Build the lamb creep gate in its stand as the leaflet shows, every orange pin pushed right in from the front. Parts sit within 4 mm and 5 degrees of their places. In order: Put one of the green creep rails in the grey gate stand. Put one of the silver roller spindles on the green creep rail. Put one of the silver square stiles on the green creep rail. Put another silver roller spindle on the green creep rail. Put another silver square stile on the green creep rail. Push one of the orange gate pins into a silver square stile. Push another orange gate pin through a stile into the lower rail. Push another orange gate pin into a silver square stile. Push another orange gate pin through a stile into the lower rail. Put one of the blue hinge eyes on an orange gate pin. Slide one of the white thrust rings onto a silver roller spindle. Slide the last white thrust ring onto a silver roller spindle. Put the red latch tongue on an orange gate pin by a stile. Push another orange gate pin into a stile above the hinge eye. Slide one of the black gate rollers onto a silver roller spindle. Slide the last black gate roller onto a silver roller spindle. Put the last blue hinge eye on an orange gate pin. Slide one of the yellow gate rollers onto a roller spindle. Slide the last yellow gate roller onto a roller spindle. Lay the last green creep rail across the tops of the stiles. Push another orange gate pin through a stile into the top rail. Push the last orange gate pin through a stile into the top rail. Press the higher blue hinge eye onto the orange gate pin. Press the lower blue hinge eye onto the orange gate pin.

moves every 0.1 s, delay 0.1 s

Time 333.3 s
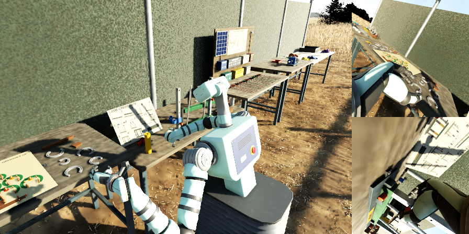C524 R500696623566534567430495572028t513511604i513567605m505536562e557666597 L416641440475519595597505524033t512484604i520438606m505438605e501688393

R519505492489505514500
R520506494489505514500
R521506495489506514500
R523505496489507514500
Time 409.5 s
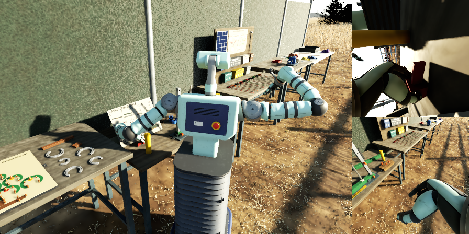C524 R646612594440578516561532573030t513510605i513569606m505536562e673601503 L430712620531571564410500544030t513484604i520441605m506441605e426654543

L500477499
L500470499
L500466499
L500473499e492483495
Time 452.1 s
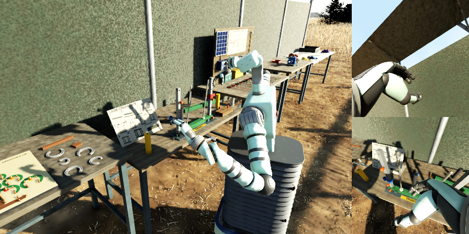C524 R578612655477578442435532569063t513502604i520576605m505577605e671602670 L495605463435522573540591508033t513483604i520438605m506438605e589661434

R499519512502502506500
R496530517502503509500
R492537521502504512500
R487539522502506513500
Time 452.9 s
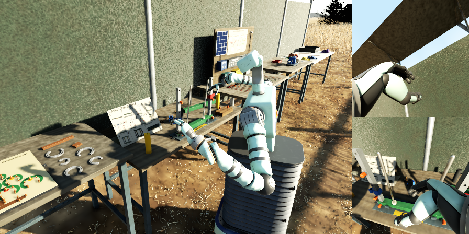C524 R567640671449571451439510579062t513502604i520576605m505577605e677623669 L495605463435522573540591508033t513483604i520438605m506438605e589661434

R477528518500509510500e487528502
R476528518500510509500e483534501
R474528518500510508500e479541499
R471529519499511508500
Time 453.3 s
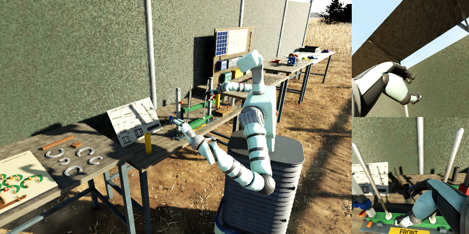C524 R556653679434563459449502586062t513502604i520576605m505577605e669637669 L495605463435522573540591508033t513483604i520438605m506438605e589661434

R468530520499513509500
R466530521499515508500
R466529521498516507500
R467529522498516507500
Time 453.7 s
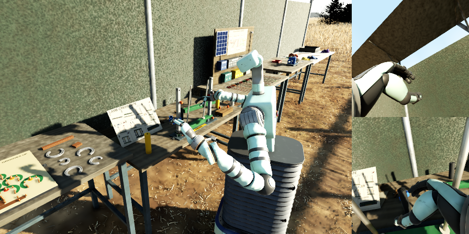C524 R541667689420553472467499594062t513502604i520576605m505577605e653661663 L495605463435522573540591508033t513483604i520438605m506438605e589661434

R467529523499517507500
R469528524499518506500
R472526522498518505500
R479521517498515503500
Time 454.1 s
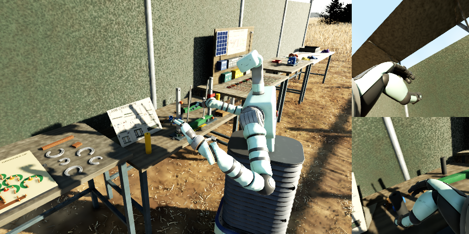C524 R527679700411545492490499600062t513502604i520576605m505577605e633676650 L495605463435522573540591508033t513483604i520438605m506438605e589661434

R486514512499510502500
R494506507500506501500
R500501503
hold
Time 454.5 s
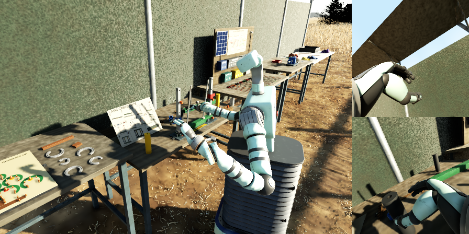C524 R521685704409542502503500600062t513502604i520576605m505577605e625678646 L495605463435522573540591508033t513483604i520438605m506438605e589661434

hold
R490504501
R479509501500501500500
R477510500
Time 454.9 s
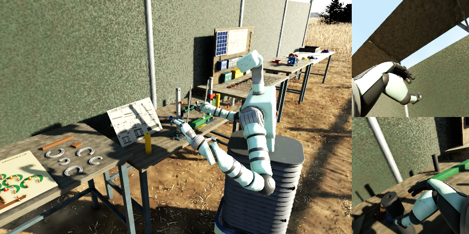C524 R518687705409542503503500600062t513502604i520576605m505577605e619677645 L495605463435522573540591508033t513483604i520438605m506438605e589661434

R481508500e480494499
R487506500
R492503500
hold
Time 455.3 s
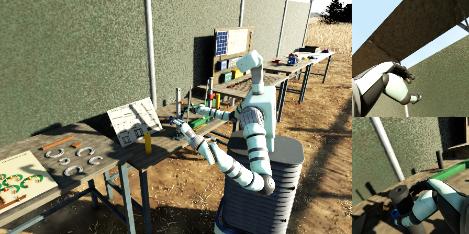C524 R510691705409542504504500600062t513502604i520576605m505577605e613675644 L495605463435522573540591508033t513483604i520438605m506438605e589661434

R500499500
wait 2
Rt500504500i500497500m500497500
Rt500506500i500495500m500495500
Rt499506500i500495500m500495500
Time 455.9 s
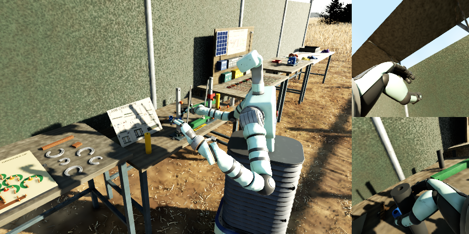C524 R509691705409542504504500600059t513504604i520575605m505575605e612675644 L495605463435522573540591508033t513483604i520438605m506438605e589661434

Rt499506500i500495500m500495500
Rt500505500i500495500m500495500
Rt500505500i500495500m500495500
Rt500504500i500495500m500495500
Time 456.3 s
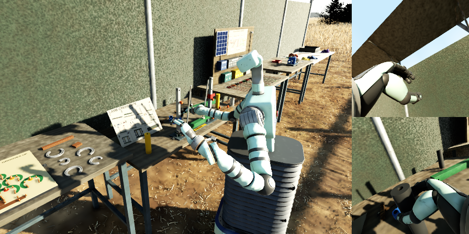C524 R509691705409542504504500600046t513510604i520568605m505569605e612675644 L495605463435522573540591508033t513483604i520438605m506438605e589661434

Rt500504500i500495500m500495500
Rt500504500i500495500m500495500
Rt500499500i500495500m500495500
Rt500502500i500499500m500499500
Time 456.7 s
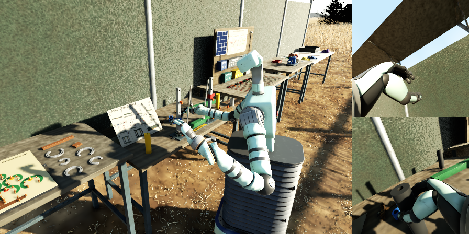C524 R509691705409542504504500600039t513512604i520562605m505563606e612675644 L495605463435522573540591508033t513483604i520438605m506438605e589661434

Rt501509499i500498499m500497499
Rt501516498i499496499m500495498
Rt501516497i499494499m500494498
Rt501516497i499492499m500492498
hold
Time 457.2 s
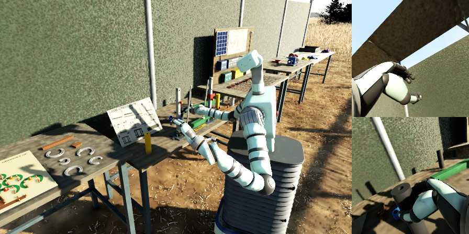C524 R509691705409542504504500600036t513515604i520563605m505564605e612675644 L495605463435522573540591508033t513483604i520438605m506438605e589661434

hold
R501497500
R501494500
R501486501
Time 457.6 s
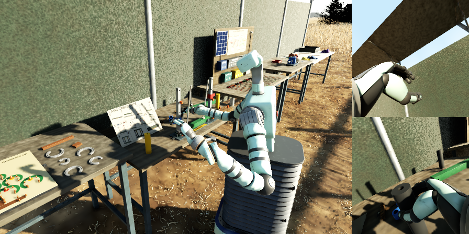C524 R509690705410542504504500600036t513515604i520562605m505564605e612675644 L495605463435522573540591508033t513483604i520438605m506438605e589661434

R501478500
R501472500
R501470500
R501481500
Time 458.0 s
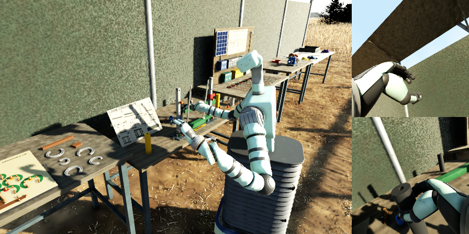C524 R509680705410542504504500600036t513515604i520562605m505564605e612674646 L495605463435522573540591508033t513483604i520438605m506438605e589661434

R501493500
R501497500
hold
R502496500
R504488497500498500500
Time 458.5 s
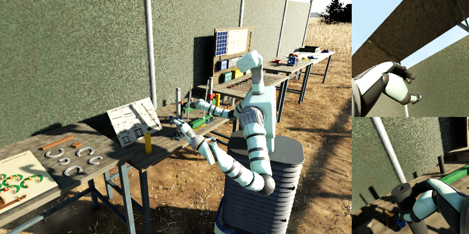C524 R509678705409542504504500600036t513515604i520562605m505564605e612674646 L495605463435522573540591508033t513483604i520438605m506438605e589661434

R506477492500496500500e508497509
R508464489500495500500e510495513
R510455487500494500500e509492515
R511450486501493500500
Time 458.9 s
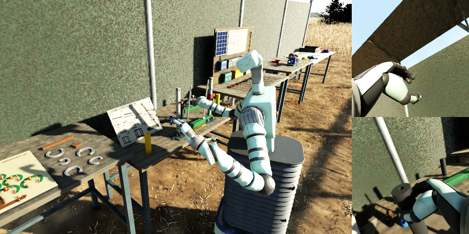C524 R511667701410543498498500600036t512515604i520562605m505564605e617672651 L495605463435522573540591508033t513483604i520438605m506438605e589662434

R511448487501493500500
R511448489500493500500
R511448490500494500500
R511448490500495500500e497480517
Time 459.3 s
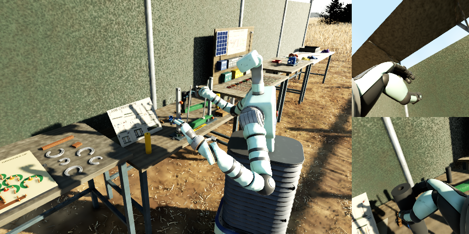C524 R516645695410543490488499599036t512515604i520562605m505564605e617666658 L495605463435522573540591508033t513483604i520438605m506438605e589661434

R511449489500494500500e495478518
R510448489500494500500e492477516
R510449488499495500500e490475514
R510449487499496500500e489474513
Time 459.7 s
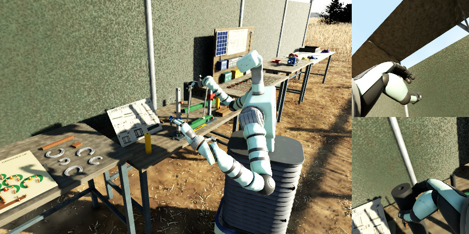C524 R520622690412543482480499598036t512515604i520562605m505564605e614656665 L495605463435522573540591508033t513483604i520438605m506438605e589661434

R510449485500496501500e488473512
R510451482500497501500
R509452480500497500500
R508454476500497500500
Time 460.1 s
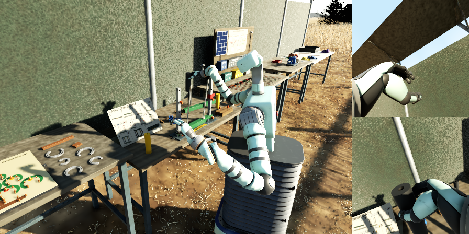C524 R523601683412543478475500597036t512515604i520562605m505564605e609643670 L495605463435522573540591508033t513483604i520438605m506438605e589661434

R508457472
R506467475499498500500
R504478481
R503488489
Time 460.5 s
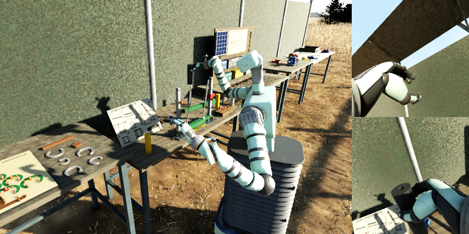C524 R526585672413543475473500596036t512515604i520562605m505564605e604631672 L495605463435522573540591508033t513483604i520438605m506438605e589661434

hold
hold
hold
R503501493
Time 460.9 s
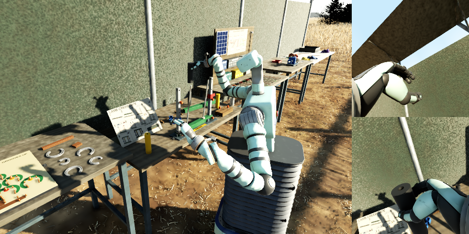C524 R526584670413543475472501596036t512515604i520562605m505564605e604630672 L495605463435522573540591508033t513483604i520438605m506438605e589661434

R505503486501500501500
R505504488
R504506493
R502506497
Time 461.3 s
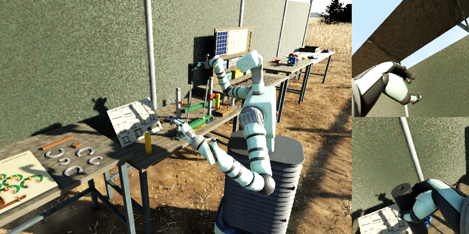C524 R527586665413542475472499596036t512515604i520562605m505564605e605632672 L495605463435522573540591508033t513483604i520438605m506438605e589661434

R501505500
R501504501
R502503500
R502504499
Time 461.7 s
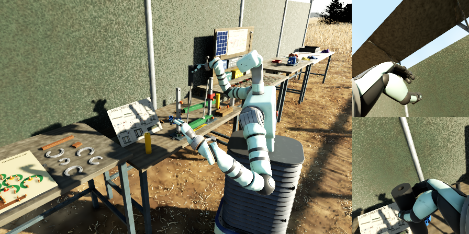C524 R527589665413542475472500596036t512515604i520562605m505564605e606634672 L495605463435522573540591508033t513483604i520438605m506438605e589661434

R502505500
R502503500
hold
R501498500
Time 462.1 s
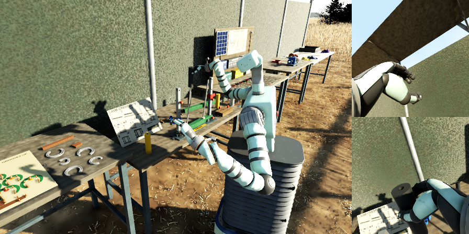C524 R527591665413542475472500596036t512515604i520562605m505564605e607636672 L495605463435522573540591508033t513483604i520438605m506438605e589661434

hold
R501500500e497503498
R499511500e499512495
R495523500500500499500e502520493
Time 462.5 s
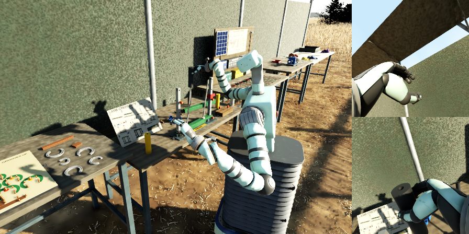C524 R527592665413542475472499596036t512515604i520562605m505564605e606639671 L495605463435522573540591508033t513483604i520438605m506438605e589661434

R492530500
R491533500
R492535500
R494537499
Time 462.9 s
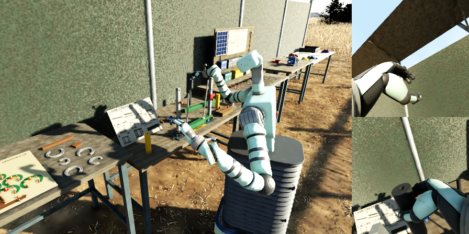C524 R523606665413543475472500596036t512515604i520562605m505564605e609650666 L495605463435522573540591508033t513483604i520438605m506438605e589661434

R496540499
R499542500
R500543500
R499544500
